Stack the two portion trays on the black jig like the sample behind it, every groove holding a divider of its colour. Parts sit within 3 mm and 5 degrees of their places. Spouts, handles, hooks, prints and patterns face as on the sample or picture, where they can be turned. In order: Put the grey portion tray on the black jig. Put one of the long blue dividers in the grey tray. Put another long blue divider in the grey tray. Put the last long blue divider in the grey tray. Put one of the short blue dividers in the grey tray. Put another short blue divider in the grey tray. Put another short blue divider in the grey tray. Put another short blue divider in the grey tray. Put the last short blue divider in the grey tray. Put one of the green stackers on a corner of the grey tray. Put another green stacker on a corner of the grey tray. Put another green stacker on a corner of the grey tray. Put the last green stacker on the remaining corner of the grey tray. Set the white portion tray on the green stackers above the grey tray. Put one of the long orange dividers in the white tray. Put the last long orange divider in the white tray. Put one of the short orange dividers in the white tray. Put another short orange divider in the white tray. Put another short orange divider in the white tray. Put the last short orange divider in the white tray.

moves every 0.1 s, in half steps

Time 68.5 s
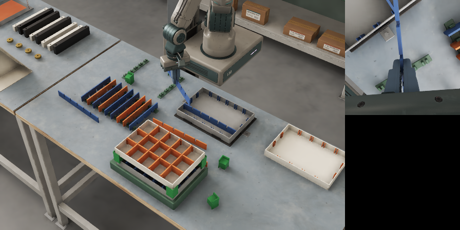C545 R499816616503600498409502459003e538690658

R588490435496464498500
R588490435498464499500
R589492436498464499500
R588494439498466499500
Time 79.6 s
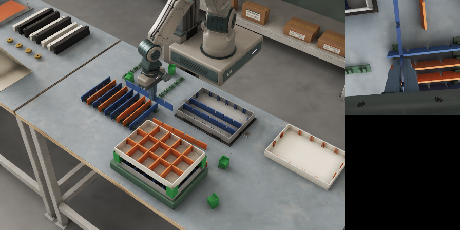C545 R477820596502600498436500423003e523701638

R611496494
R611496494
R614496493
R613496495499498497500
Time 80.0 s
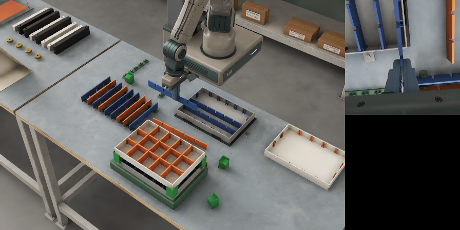C545 R500819595503600498436500423003e534696643

R611494494
R611494494
R612496493
R611496494498498499500
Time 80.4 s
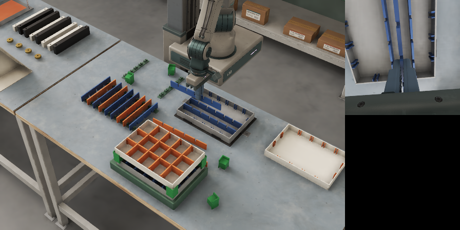C545 R523818595503600498437500422003e543693649

R609496493
R604496495499498497500
R595500495
R573510495499500497500
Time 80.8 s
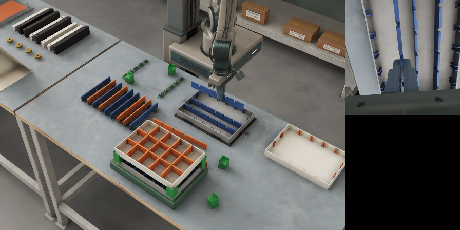C545 R544818594504600497438500422003e549692652

R548524498
R525528499
R509522500
R500514500
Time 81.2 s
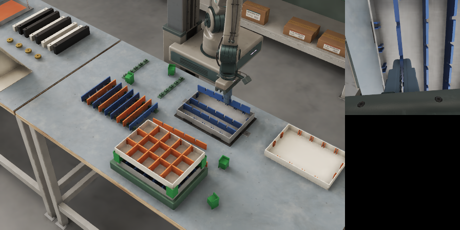C545 R549823594505600497438500422003e552693649

hold
R500502500
hold
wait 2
R500506500
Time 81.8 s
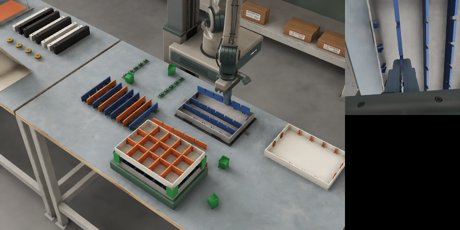C545 R549823594505600497438500422003e552694648

R499514502502500501500
R499520502
R497520501
R496518503
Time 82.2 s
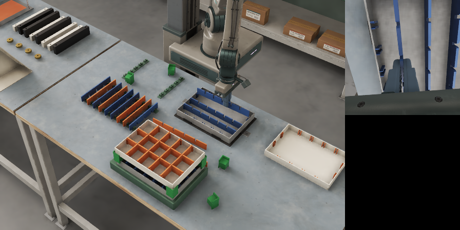C545 R548827594504600498438501422003e552695645

R496518503
R497516501501500503500
R500516500
R500520500503500504500e517512480
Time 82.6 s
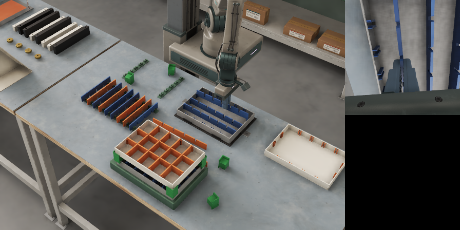C545 R548831595503600498438501422003e553696642

R500522500504500505500
R501520498503500506500
R501516498503500504500
R502510501
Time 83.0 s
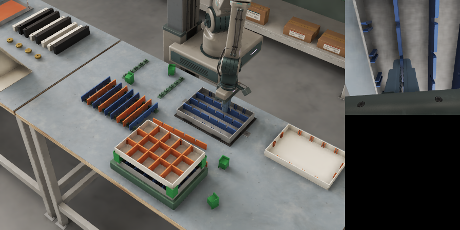C545 R548835595500600501438501422003e556699637

R502504501502500501500
hold
hold
R500502500500500500517
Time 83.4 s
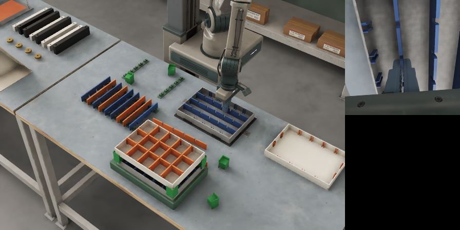C545 R548835595500600501438501422003e557699637

hold
hold
hold
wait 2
R500490500
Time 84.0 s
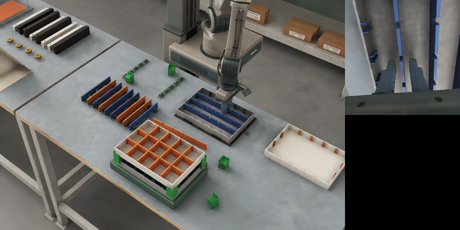C545 R548835595500600501438501422020e557700637

R500478500
R498458499
R494444499500502500500
R479446498500512500500
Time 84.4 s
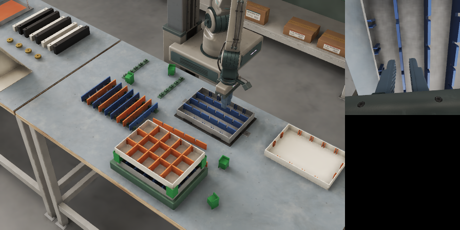C545 R547826594500600501437500423020e556696643

R460460495500522500500
R443480493500530500500
R432492492500534500500
R426498491500538500500
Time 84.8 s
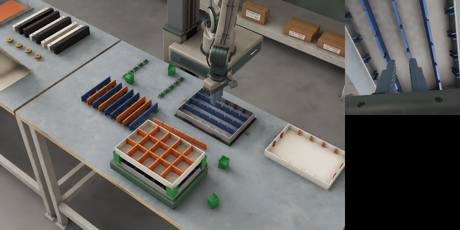C545 R535822593500600501421500438020e552694646

R427498489500538500500
R426498491502538501500
R426498491499538502500
R426498491499538502500
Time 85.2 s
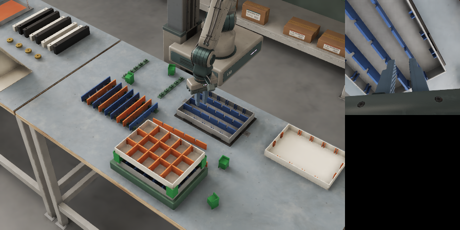C545 R522821591500600501409500459020e549696642

R426498491500538500500
R428498492500538500500
R426498491499538502500
R426496491499538502500
